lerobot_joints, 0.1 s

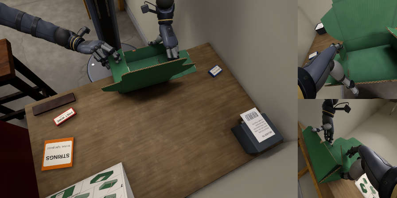R joints 18 49 -76 103 75 34 -52, 436 -75 89, 69 41 -59, 33 56 76, 64, tips 15 8 124, 23 88 125, 6 86 125, -10 40 66, -21 39 60. L joints -6 17 -19 115 5 -62 44, 456 130 61, 7 -34 -94, -98 -19 -1, 96, tips 15 32 110, 21 -125 111, 4 -128 109, -13 -123 111, -29 -119 90. Torso joints 804. Base. Camera 844 -111 631, -35 19 -92, 39 92 5
{"right_j1.pos": 18.0, "right_j2.pos": 48.5, "right_j3.pos": -75.7, "right_j4.pos": 103.5, "right_j5.pos": 75.3, "right_j6.pos": 33.7, "right_j7.pos": -52.3, "right_grip.pos": 67, "right_thumb_x.pos": 15.0, "right_thumb_y.pos": 8.0, "right_thumb_z.pos": 124.2, "right_index_x.pos": 23.4, "right_index_y.pos": 88.1, "right_index_z.pos": 125.0, "right_middle_x.pos": 6.4, "right_middle_y.pos": 85.8, "right_middle_z.pos": 125.1, "right_ring_x.pos": -10.0, "right_ring_y.pos": 40.1, "right_ring_z.pos": 65.7, "right_little_x.pos": -21.3, "right_little_y.pos": 39.1, "right_little_z.pos": 59.6, "left_j1.pos": -5.8, "left_j2.pos": 16.7, "left_j3.pos": -19.4, "left_j4.pos": 114.9, "left_j5.pos": 5.4, "left_j6.pos": -62.2, "left_j7.pos": 43.7, "left_grip.pos": 100, "left_thumb_x.pos": 15.2, "left_thumb_y.pos": 32.1, "left_thumb_z.pos": 110.1, "left_index_x.pos": 21.3, "left_index_y.pos": -124.6, "left_index_z.pos": 110.6, "left_middle_x.pos": 3.5, "left_middle_y.pos": -128.0, "left_middle_z.pos": 109.5, "left_ring_x.pos": -12.7, "left_ring_y.pos": -123.2, "left_ring_z.pos": 111.0, "left_little_x.pos": -28.8, "left_little_y.pos": -119.4, "left_little_z.pos": 90.1, "t1.pos": 803.6, "forward.pos": 0.0, "left.pos": 0.0, "turn_left.pos": 0.0}

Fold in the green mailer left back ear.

{"right_j1.pos": 17.6, "right_j2.pos": 48.2, "right_j3.pos": -75.4, "right_j4.pos": 103.3, "right_j5.pos": 75.9, "right_j6.pos": 33.8, "right_j7.pos": -53.0, "right_grip.pos": 66, "right_thumb_x.pos": 14.6, "right_thumb_y.pos": 8.5, "right_thumb_z.pos": 124.2, "right_index_x.pos": 23.5, "right_index_y.pos": 86.9, "right_index_z.pos": 125.1, "right_middle_x.pos": 6.3, "right_middle_y.pos": 85.3, "right_middle_z.pos": 125.1, "right_ring_x.pos": -10.1, "right_ring_y.pos": 40.9, "right_ring_z.pos": 65.2, "right_little_x.pos": -21.0, "right_little_y.pos": 39.1, "right_little_z.pos": 59.7, "left_j1.pos": -6.1, "left_j2.pos": 15.9, "left_j3.pos": -19.3, "left_j4.pos": 115.1, "left_j5.pos": 4.1, "left_j6.pos": -62.6, "left_j7.pos": 44.4, "left_grip.pos": 100, "left_thumb_x.pos": 15.2, "left_thumb_y.pos": 29.1, "left_thumb_z.pos": 112.1, "left_index_x.pos": 21.3, "left_index_y.pos": -124.0, "left_index_z.pos": 111.3, "left_middle_x.pos": 3.5, "left_middle_y.pos": -126.0, "left_middle_z.pos": 111.5, "left_ring_x.pos": -12.7, "left_ring_y.pos": -122.2, "left_ring_z.pos": 112.0, "left_little_x.pos": -28.9, "left_little_y.pos": -118.6, "left_little_z.pos": 90.8, "t1.pos": 803.6, "forward.pos": 0.0, "left.pos": 0.0, "turn_left.pos": 0.0}
